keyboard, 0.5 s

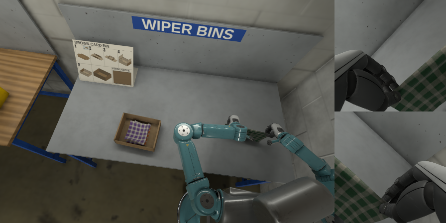R 658 1000 360, 2 100 7, 21 -7 97, 0, tips 16 41 123, 20 55 125, 4 55 124. L 432 1000 408, 1 100 8, -21 8 -98, 0, tips 16 -42 123, 21 -56 125, 5 -57 124. Base. Camera 1978, 4 90 44, 100 -5 0

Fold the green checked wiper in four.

R> d4 r1 w57 i2 L> d4 w58 i2
